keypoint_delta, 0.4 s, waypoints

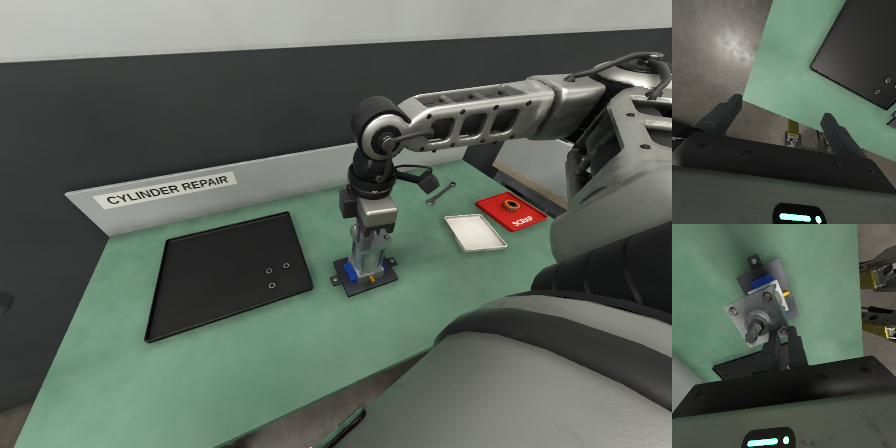R 52 321 279, -1 100 0, 21 0 -98, 12. L -409 223 77, 0 100 0, 84 0 54, 110. Base. Head -33 45. Camera 476, 0 71 71, 100 0 0

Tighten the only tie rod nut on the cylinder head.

R501500499484500508516500489 L500500500 E501500
